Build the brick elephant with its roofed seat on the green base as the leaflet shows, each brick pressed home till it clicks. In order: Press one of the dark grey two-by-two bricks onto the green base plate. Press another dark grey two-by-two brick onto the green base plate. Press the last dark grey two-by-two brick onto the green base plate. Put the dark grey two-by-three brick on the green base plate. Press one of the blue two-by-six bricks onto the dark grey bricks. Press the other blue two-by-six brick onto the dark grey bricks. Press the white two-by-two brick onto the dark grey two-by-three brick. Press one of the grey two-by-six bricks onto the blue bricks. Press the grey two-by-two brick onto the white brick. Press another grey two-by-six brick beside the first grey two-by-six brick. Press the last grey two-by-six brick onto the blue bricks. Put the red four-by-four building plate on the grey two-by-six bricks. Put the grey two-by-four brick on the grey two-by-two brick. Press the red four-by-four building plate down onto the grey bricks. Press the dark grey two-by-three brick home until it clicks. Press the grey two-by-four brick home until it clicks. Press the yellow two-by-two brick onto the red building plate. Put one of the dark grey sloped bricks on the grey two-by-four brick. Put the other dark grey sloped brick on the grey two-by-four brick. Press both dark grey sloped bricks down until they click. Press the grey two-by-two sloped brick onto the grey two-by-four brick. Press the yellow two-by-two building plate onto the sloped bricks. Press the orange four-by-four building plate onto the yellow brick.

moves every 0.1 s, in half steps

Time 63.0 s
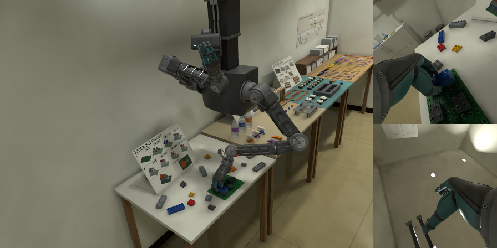C526 R512561569463409519511475404096t515488623i521606624m504606625r487607622e466596644 L520759573498600503568499574027t515475624i524434625m506434625r490457556e630702582

L494502502
L495502497
L498502494
L502502493
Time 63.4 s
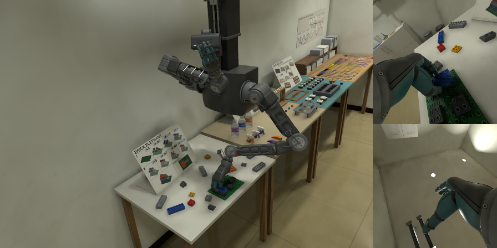C526 R512561569463409519511475404096t515488623i521606624m504606625r487607622e466596644 L519759573497600503568499574027t515476624i524434625m506434625r490457556e629702582

L505502496
L507504502
L506504505
L500504508
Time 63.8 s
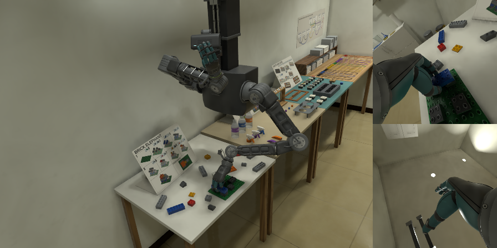C526 R512561569463409519511475404096t515488623i521606624m504606625r487607622e466596644 L520759573497600503568500574027t515475624i524434625m506434625r490457556e630702582

L496504507
L495504504
L495504497
L498504494
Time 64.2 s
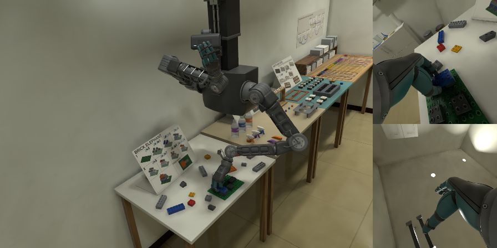C526 R512561569463409519511475404096t515488623i521606624m504606625r487607622e466596644 L519759573498600503568499574027t515476624i524435625m506434625r490457556e629703582

L503504495
L504504499
L502504501
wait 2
L503510503t502473491i499512496m499511496
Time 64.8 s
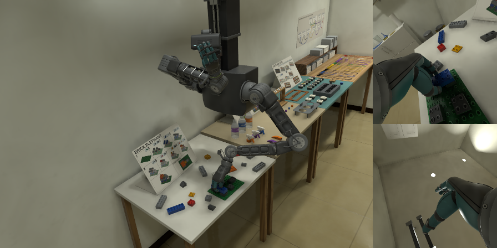C526 R512561569463409519511475404096t515488623i521606624m504606625r487607622e466596644 L519759573497600503568500574027t515476624i524435625m506434625r490457556e629702582

L503514503t502469489i498514495m499513495
L503520503t503468489i498516495m499514495
L503524503m500515495
L503528503
